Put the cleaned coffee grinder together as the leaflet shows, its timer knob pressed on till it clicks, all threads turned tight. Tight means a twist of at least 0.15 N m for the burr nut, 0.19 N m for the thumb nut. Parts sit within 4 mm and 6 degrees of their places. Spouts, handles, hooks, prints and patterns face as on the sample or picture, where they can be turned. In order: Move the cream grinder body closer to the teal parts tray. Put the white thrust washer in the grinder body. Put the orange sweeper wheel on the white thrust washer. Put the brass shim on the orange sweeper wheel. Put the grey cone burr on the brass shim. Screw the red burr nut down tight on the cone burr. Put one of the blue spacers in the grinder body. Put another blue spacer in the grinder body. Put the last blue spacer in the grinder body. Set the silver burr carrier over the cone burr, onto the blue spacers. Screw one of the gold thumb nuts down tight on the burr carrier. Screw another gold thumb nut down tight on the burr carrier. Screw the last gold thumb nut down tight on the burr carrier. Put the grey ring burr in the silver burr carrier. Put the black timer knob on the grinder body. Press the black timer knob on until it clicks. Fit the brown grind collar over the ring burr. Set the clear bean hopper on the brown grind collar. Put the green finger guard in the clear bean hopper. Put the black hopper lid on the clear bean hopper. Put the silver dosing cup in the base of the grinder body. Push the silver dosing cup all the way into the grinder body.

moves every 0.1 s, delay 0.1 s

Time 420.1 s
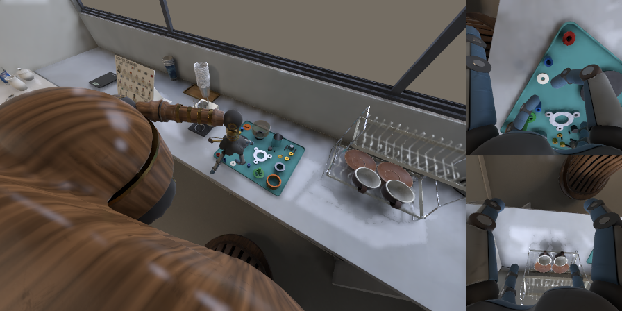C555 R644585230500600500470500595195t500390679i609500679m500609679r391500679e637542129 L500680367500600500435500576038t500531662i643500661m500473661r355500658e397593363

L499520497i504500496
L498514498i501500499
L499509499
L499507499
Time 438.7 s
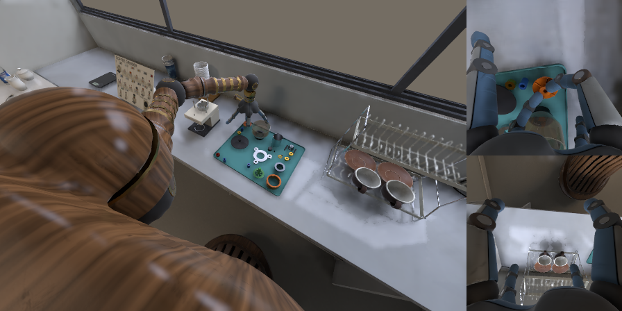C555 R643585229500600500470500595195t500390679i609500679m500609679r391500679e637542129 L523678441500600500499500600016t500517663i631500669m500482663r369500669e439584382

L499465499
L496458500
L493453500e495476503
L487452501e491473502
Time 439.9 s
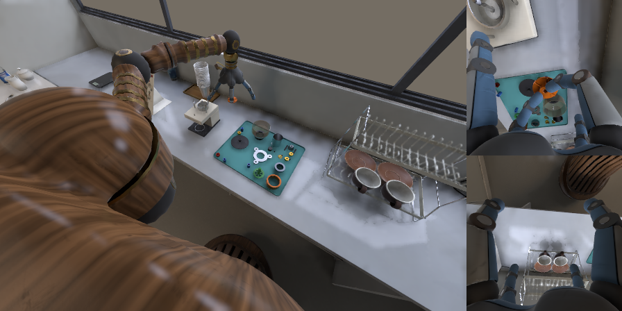C555 R643585229500600500470500595195t500390679i609500679m500609679r391500679e637542129 L492634445500600500499500600015t500517663i631500670m500482663r375500672e411561376

L451491506i506500496r495500498e475496488
Re502499502 L451493506i505500496m501503498r495500497e477494488
L451494506e479494488
L452498506t500497498
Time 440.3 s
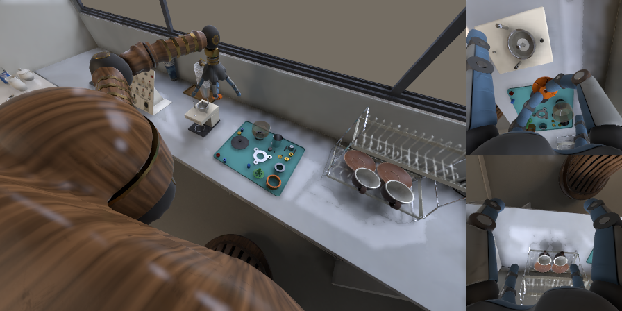C555 R643585229500600500470500595195t500390679i609500679m500609679r391500679e637543129 L471631448501600500499500600015t500517663i635500666m500482663r371500670e399559369

L455502506i497500502m500504497r500500501
L466509504t500496497i495500503m500505497r503500502
L477514502i494500504m500504497r504500503
L488512500t500497498i495500503m500504498r502500501
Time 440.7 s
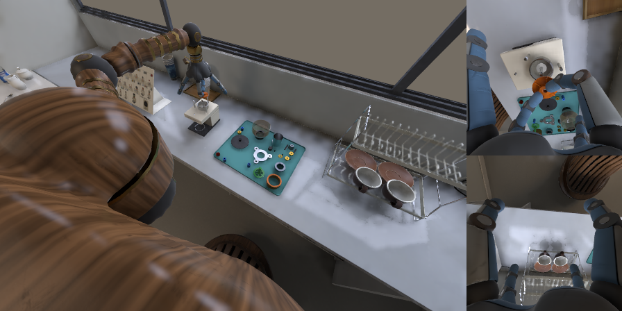C555 R644584229500600500470500595195t500390679i609500679m500609679r391500679e638542129 L454633451501600500499500600015t500517663i632500668m501482663r372500671e393561365

L496508499m500503498r499500499e501500501
L500503499i499500500r498500498e503497503
Li501500499m500504498r497500498e503500502
hold
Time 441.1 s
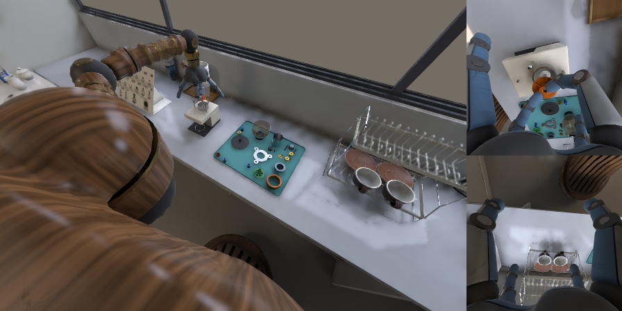C555 R644584229500600500470500595195t500390679i609500679m500609679r391500679e637542129 L451636451500600500499500600015t500517663i629500670m501482663r372500670e392562365

hold
hold
hold
L501499498i501500499m500504497r499500499
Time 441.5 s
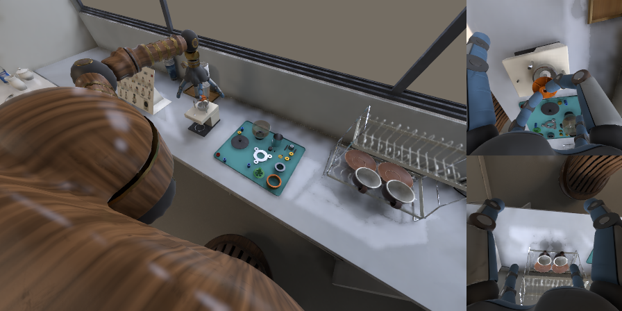C555 R644584229500600500470500595195t500390679i609500679m500609679r391500679e637542129 L451637451500600500499500600015t500517663i630500669m501482664r370500669e392562365

hold
hold
hold
L500500499
L501502499
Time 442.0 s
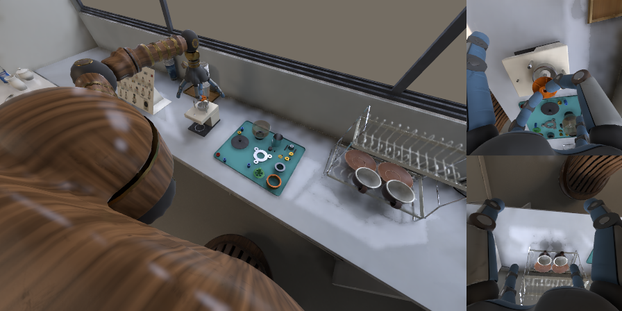C555 R644584229500600500470500595195t500390679i609500679m500609679r391500679e637542129 L452637451500600500499500600015t500517663i631500668m501482663r369500668e392562365

L501503499
L500504499
L500504499
L500504499
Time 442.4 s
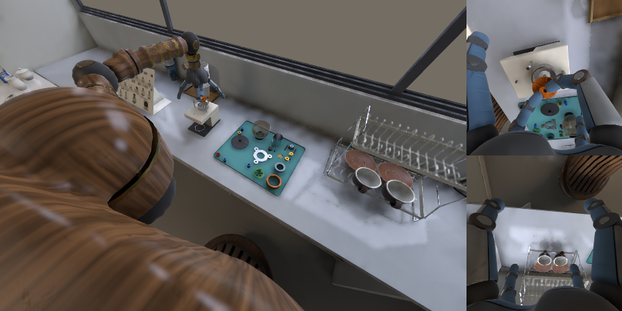C555 R644584229500600500470500595195t500390679i609500679m500609679r391500679e637542129 L452639451500600500499500600015t500517663i631500668m501482663r369500668e393564365

L500504499
L499505499
L499505499
L500504499
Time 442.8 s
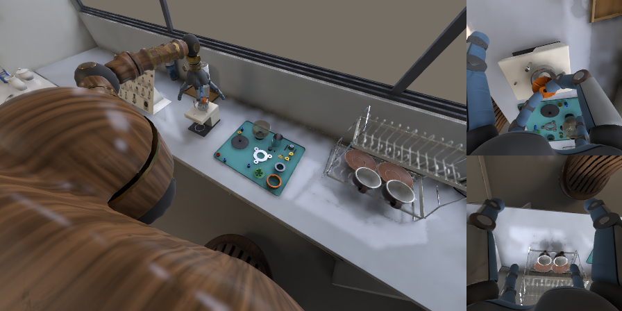C555 R644584229500600500470500595195t500390679i609500679m500609679r391500679e637542129 L452642451500600500499500600015t500517663i631500668m501482663r369500668e393565365

L500504499
L500504498
L500504498
L500504499
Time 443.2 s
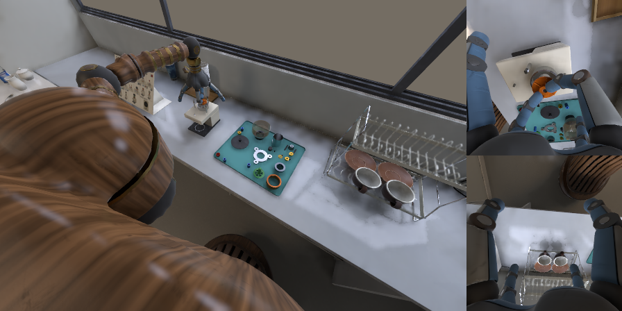C555 R644584229500600500470500595195t500390679i609500679m500609679r391500679e637542129 L452644451500600500499500600015t500517663i631500668m501482663r369500668e393567365

L500504499
L500504499
L500504499
L500504499
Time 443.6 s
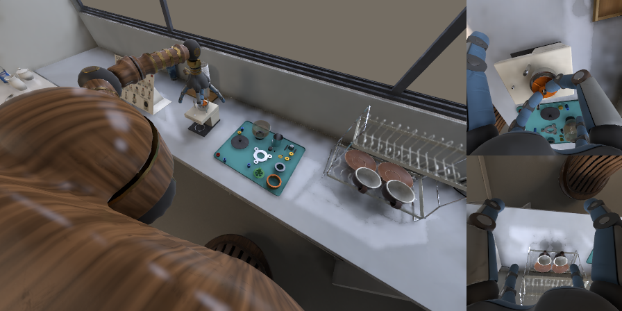C555 R644584229500600500470500595195t500390679i609500679m500609679r391500679e637542129 L452646451500600500499500600015t500517663i631500668m501482663r369500668e393568365

L500505499
L500505498
L500504498
L500504499e502499501
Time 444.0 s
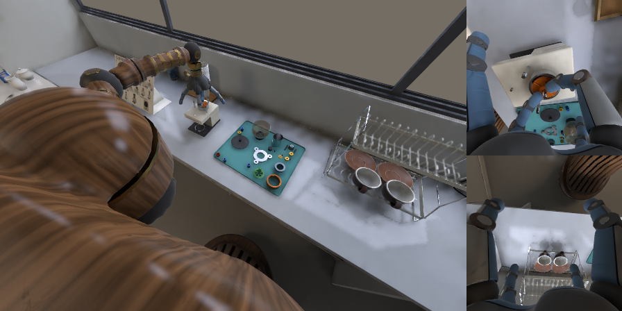C555 R644584229500600500470500595195t500390679i609500679m500609679r391500679e637542129 L452649451500600500499500600015t500517663i631500668m501482663r369500668e393570365

L500504499
L500504499
L500503499
hold
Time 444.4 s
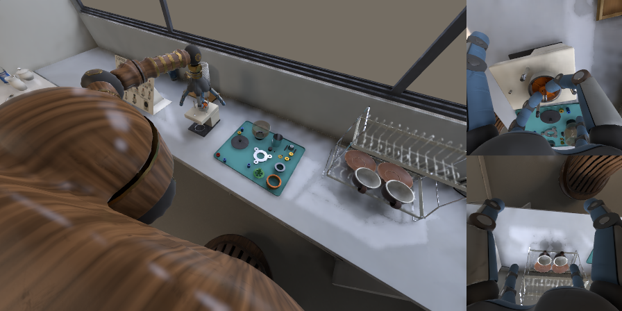C555 R644585229500600500470500595195t500390679i609500679m500609679r391500679e637542129 L452651451500600500499500600015t500517663i631500668m501482663r369500668e393570365

hold
Lt500498499m499503498
Lt500499499m500501499
Lt500501500m500499500
Lt500502500m500498500
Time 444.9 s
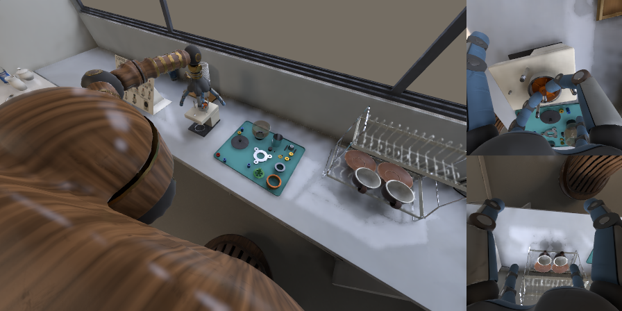C555 R644585229500600500470500595195t500390679i609500679m500609679r391500679e637542129 L452651451500600500499500600016t500517663i631500668m501482663r369500668e393570365

Lt500503500m500497500
Lt500503500i507500495r493500495
Li510500494r490500493
Li511500492m499500500r490500493
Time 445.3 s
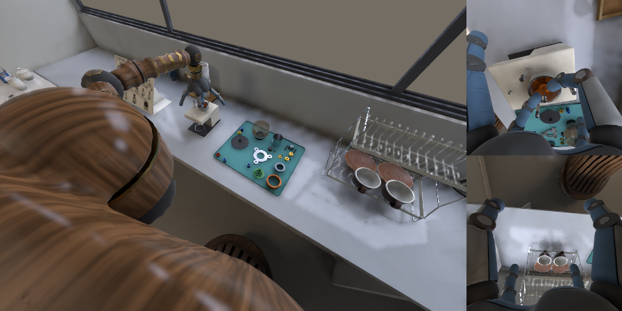C555 R644585229500600500470500595195t500390679i609500679m500609679r391500679e637542129 L452651451500600500499500600022t500520663i637500664m501479663r363500664e393570365

L500498498i507500494r492500494
L500494498i503500497r495500496
L500488499t500502500m500498500
L500479499t500505500i508500493m500495500
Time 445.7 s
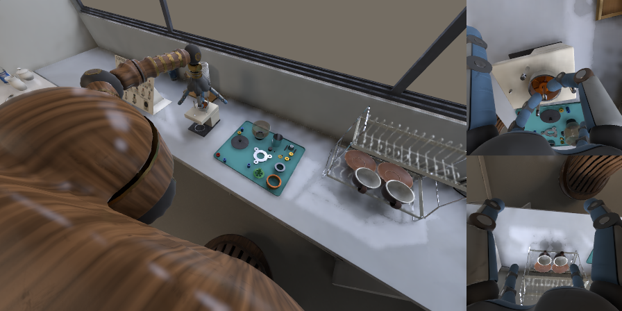C555 R644585229500600500470500595195t500390679i609500679m500609679r391500679e637542129 L452649451500600500499500600023t500521663i640500662m500479663r355500659e393569365

L503473496i505500496r499500499
L515472489i505500496e502484502
L528475482500498500500i501500499e504485503
L538489476500496500500e508494506
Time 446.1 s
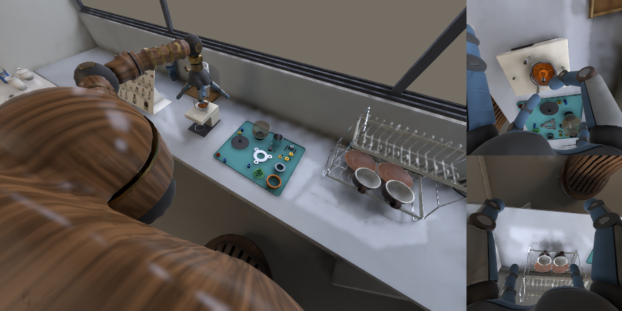C555 R644585229500600500470500595195t500390679i609500679m500609679r391500679e638543129 L459638447500600501497499600031t500526663i645500658m500475663r354500658e393564365

L542505473499496500500i501500499e512505508
L544512472499496500500e515508510
L544512473500495500500e516507510
L543513472500495500500e515509509
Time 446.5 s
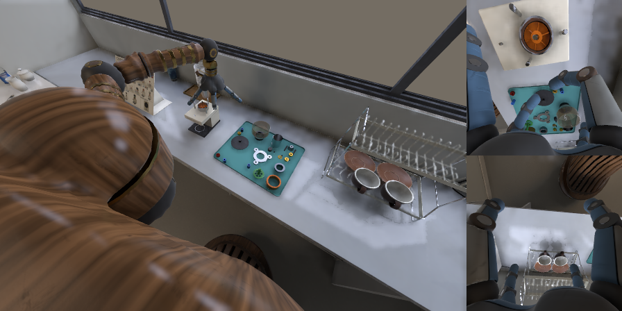C555 R644586229500600500470500595195t500390679i609500679m500609679r391500679e637543129 L478642435499600500490500600032t500526663i644500659m500474663r354500658e398566368

L543510472500495499500e519508511
L543512472499495499500e520508511
L543511472499495499500
L543512472500495500500
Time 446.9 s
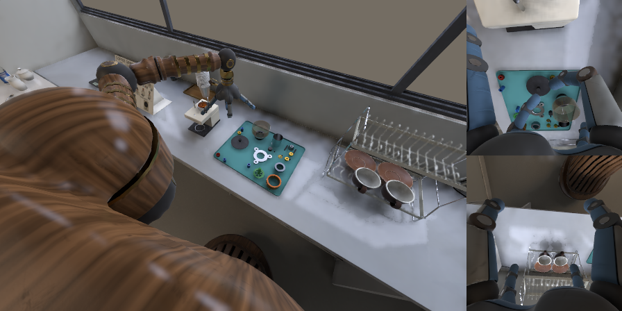C555 R644585229500600500470500595195t500390679i609500679m500609679r391500679e637542129 L498647423500600500482500598032t500526663i644500659m500474663r354500658e406568373

L543512473500495500500
L543512473499495499500e529508512
L543512472500495499500
L543512472500495500500
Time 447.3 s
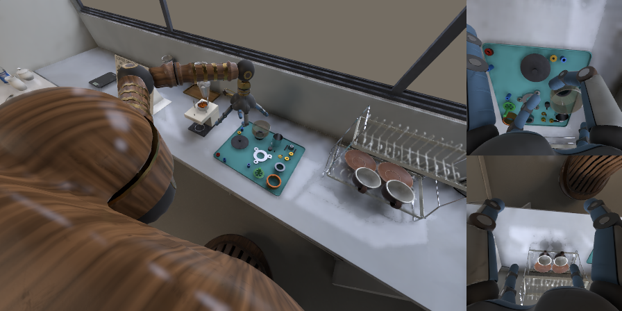C555 R643585229500600500470500595195t500390679i609500679m500609679r391500679e637542129 L517652411500600500474500597032t500526663i644500659m500474663r354500658e418572378

L543512472500496500500
L543512473500496499500e536510509
L542512473500495499500e537507508
L542511473500495499500
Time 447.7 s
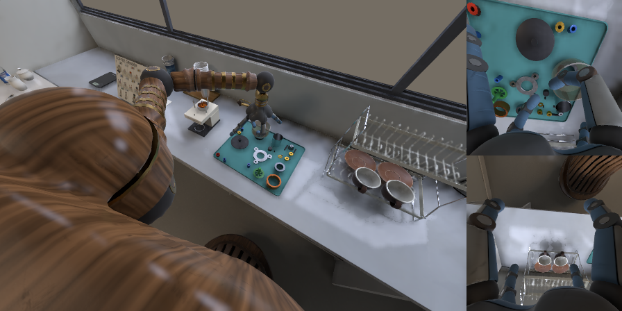C555 R643585229500600500470500595195t500390679i609500679m500609679r391500679e637542129 L537658399500600500467500594032t500526663i644500659m500474663r354500658e434576382

L542512472500495499500
L542512473500495500500
L542512473500495500500e545509502
L541515474500496499500
